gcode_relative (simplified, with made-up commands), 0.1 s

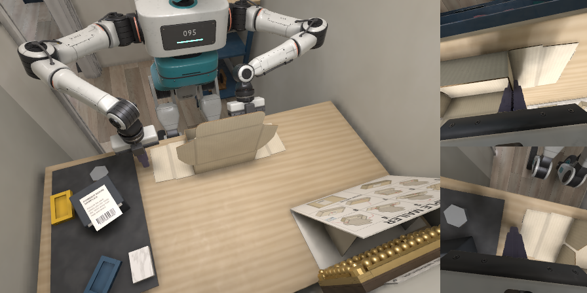R 496 -260 24, 0 0 -100, -8 100 0, 0. L 518 129 26, 59 -1 -80, 2 100 0, 2. Base. Camera 938 -168 751, -50 21 -84, 31 95 6

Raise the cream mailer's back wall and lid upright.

T1 G91 G1 X1.6 Y1.0 Z-3.4
T2 G91 G1 X0.0 Y0.0 Z0.0 A0.0 B0.0 C0.0 S0.0
